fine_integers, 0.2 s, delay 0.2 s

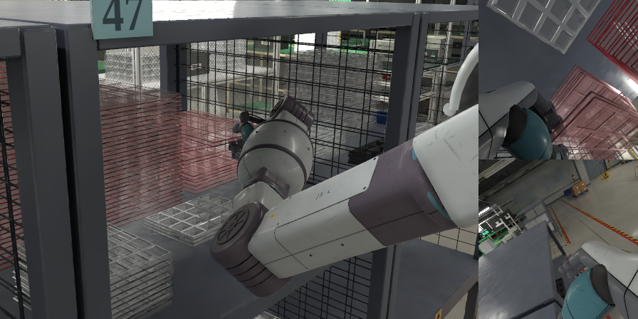R 441 -339 1434, 80 -29 -52, -40 -91 -9, 119, tips 21 -14 152, 30 130 154, 6 130 155. L 889 -251 991, 91 -41 8, -9 1 100, 13, tips 22 -40 153, 32 -72 154, 6 -73 154. Camera -20 819 1363, 61 -73 -30, -76 -65 2
44064,-33947,143388,25710,-5997,14689,11900,2126,-1355,15192,2996,12956,15362,573,13024,15452,88871,-25128,99080,13218,8305,9373,1292,2186,-3964,15255,3158,-7247,15430,616,-7345,15398

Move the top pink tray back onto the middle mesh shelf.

44052,-33939,143370,25708,-5998,14685,11900,2125,-1353,15192,2996,12954,15362,572,13022,15453,88393,-25175,100260,13162,8267,9413,0,2545,-7237,13950,2944,-5083,14526,652,-6226,14894
